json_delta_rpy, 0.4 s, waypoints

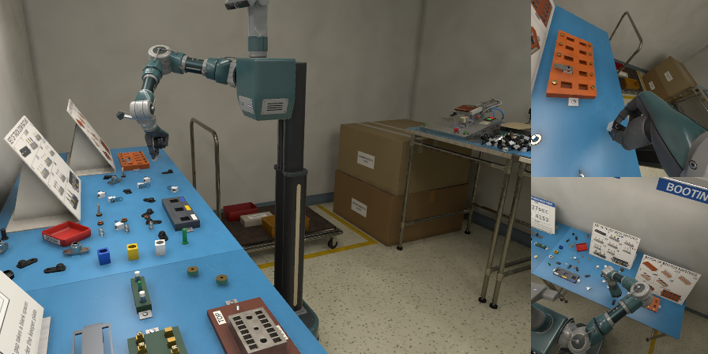R 425 -195 981, 1 1 -100, -58 -82 -1, 3, tips 15 33 124, 16 59 125, 7 44 65, -10 41 57, -22 40 52. Base. Camera 652 1424 1389, -39 -87 -30, -92 40 1

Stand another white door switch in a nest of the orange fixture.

{"arm": {"position": {"x": 32.8, "y": -110.1, "z": -0.9}, "rotation": {"roll": -0.8, "pitch": -0.1, "yaw": 23.2}, "grip": 0.00, "thumb": {"thumb_x": 1.2, "thumb_y": 13.9, "thumb_z": -4.6}, "index": {"index_x": 2.2, "index_y": -13.3, "index_z": -5.0}, "middle": {"middle_x": 0.0, "middle_y": 0.7, "middle_z": -1.9}, "ring": {"ring_x": -0.9, "ring_y": 2.4, "ring_z": -1.8}, "little": {"little_x": 0.1, "little_y": 0.7, "little_z": -1.3}}, "base": {"forward": 0.3, "left": 0.5, "turn_left": 0.1}}
